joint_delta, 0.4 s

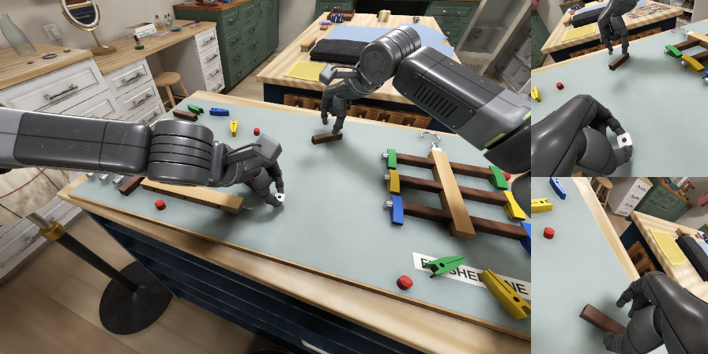R joints 101 22 -77 67 73 -69 21, 680 -82 68, 0 0 -100, 91 41 0, 25, tips 15 19 125, 15 74 126, 6 44 74, -10 40 66, -21 39 60. L joints 119 45 -102 131 65 -56 97, 433 34 52, -6 -40 -91, -99 16 -1, 6, tips 15 -33 124, 16 -62 125, 7 -45 63, -10 -42 56, -22 -42 51. Torso joints 187. Base. Camera 158 12 390, 69 11 -72, 14 -99 -2

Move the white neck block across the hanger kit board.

R500500500501500500501501t500500500i500500500m500500500r500500500l500501500 L471499491509458506516494t502482494i502517494m500500500r500500500l500501500 B500500500
